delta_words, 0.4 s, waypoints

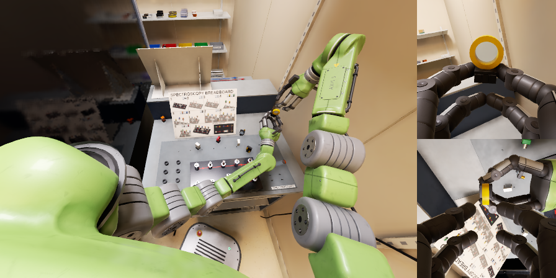R 332 403 513, -22 94 26, -29 19 -94, 22, tips 18 -19 146, 18 19 146, -18 19 147, -18 -19 147. L 327 505 532, 30 -20 93, 93 26 -25, 17, tips 18 15 147, 18 -18 147, -18 -6 144, -18 7 144. Base. Camera 758, 0 80 61, 100 0 0

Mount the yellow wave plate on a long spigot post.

R left 10 down 44 away 11 ccw 1 close 1t500500500i500500501m500500500r500500500 L right 0 close 15t500490497i500514496m500502499r500498499 B500500500
